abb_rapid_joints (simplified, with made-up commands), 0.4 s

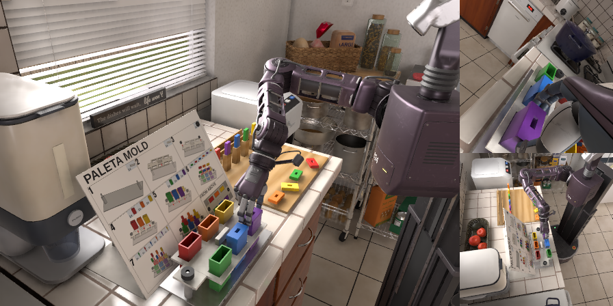R joints 97 27 -108 117 63 -43 43, 423 63 106, 0 1 -100, 49 87 1, 48, tips 12 9 104, 19 69 105, 5 70 104, -8 36 47, -18 35 43. Torso joints 728. Base. Camera 473 739 643, 2 -88 -48, -100 -4 3
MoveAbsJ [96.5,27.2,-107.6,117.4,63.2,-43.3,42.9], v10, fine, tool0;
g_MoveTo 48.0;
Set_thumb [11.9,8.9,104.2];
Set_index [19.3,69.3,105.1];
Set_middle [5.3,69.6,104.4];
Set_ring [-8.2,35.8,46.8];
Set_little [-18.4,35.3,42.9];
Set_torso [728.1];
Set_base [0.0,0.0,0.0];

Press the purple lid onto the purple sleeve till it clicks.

MoveAbsJ [97.4,27.1,-108.7,117.5,63.7,-42.6,43.1], v20, fine, tool0;
g_MoveTo 55.5;
Set_thumb [12.1,4.2,104.3];
Set_index [18.8,73.9,105.2];
Set_middle [5.5,74.3,104.7];
Set_ring [-8.3,35.9,46.6];
Set_little [-18.1,35.3,43.0];
